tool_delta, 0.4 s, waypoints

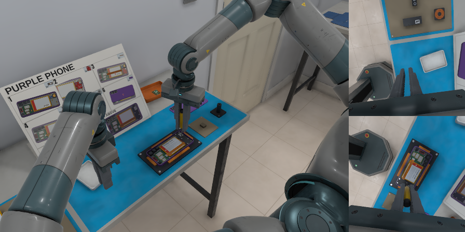R 28 616 654, 0 100 0, -89 0 46, 14. L -186 606 422, 0 100 0, -69 0 73, 13. Base. Camera 1545, 0 66 75, 100 0 0

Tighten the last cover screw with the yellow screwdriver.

R499499499500500379486 L500499500 B500500500
